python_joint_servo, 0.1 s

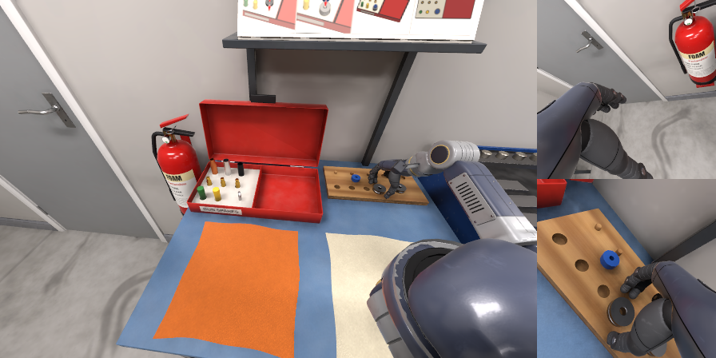R joints 102 71 -72 87 76 -69 -11, 392 -575 882, 0 0 -100, 98 -18 0, 56, tips 15 11 125, 24 82 126, 6 82 126, -10 40 66, -22 39 59. L joints 50 98 -32 81 68 -115 21, 494 319 1178, 0 0 -100, -100 0 0, 96, tips 15 12 123, 21 -106 124, 4 -106 125, -13 -107 122, -28 -104 102. Torso joints 485. Base. Head -24 42. Camera 109 -35 1353, 68 -30 -67, -41 -91 0
right.servo_j([1.783, 1.241, -1.260, 1.512, 1.334, -1.210, -0.196])
right.gripper.move(0.056)
right.move_thumb(0.015, 0.011, 0.125)
right.move_index(0.024, 0.082, 0.126)
right.move_middle(0.006, 0.082, 0.126)
right.move_ring(-0.010, 0.040, 0.066)
right.move_little(-0.022, 0.039, 0.059)
left.servo_j([0.875, 1.714, -0.563, 1.421, 1.193, -2.009, 0.358])
left.gripper.move(0.096)
left.move_thumb(0.015, 0.012, 0.123)
left.move_index(0.021, -0.106, 0.124)
left.move_middle(0.004, -0.106, 0.125)
left.move_ring(-0.013, -0.107, 0.122)
left.move_little(-0.028, -0.104, 0.102)
torso.move(0.485)
base.move(0.000, 0.000, 0.000)
head.move(-0.418, 0.734)

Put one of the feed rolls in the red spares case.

right.servo_j([1.783, 1.242, -1.260, 1.512, 1.333, -1.210, -0.196])
right.gripper.move(0.054)
right.move_thumb(0.015, 0.015, 0.125)
right.move_index(0.024, 0.080, 0.126)
right.move_middle(0.006, 0.079, 0.126)
right.move_little(-0.021, 0.039, 0.059)
